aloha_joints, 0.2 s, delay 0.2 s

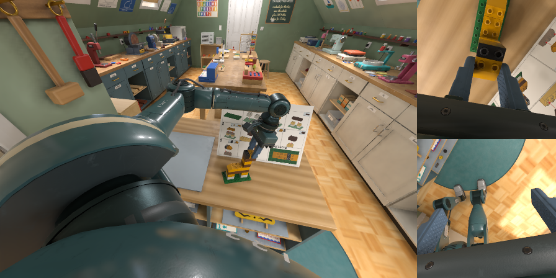R joints -24 133 30 118 -55 72 -137, 379 -263 316, 0 0 -100, 0 -100 0, 110. L joints 83 45 -89 92 88 -96 16, 469 252 161, -16 9 -98, 51 86 -1, 30. Torso joints 458. Base. Head 50 41. Camera 83 65 573, 48 58 -66, 77 -64 0
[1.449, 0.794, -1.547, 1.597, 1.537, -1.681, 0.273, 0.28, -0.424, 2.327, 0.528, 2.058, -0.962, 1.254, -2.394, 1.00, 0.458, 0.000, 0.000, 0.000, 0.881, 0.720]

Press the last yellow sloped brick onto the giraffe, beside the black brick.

[1.449, 0.794, -1.547, 1.598, 1.537, -1.681, 0.273, 0.50, -0.424, 2.327, 0.528, 2.058, -0.963, 1.253, -2.394, 1.00, 0.458, 0.000, 0.000, 0.000, 0.878, 0.721]
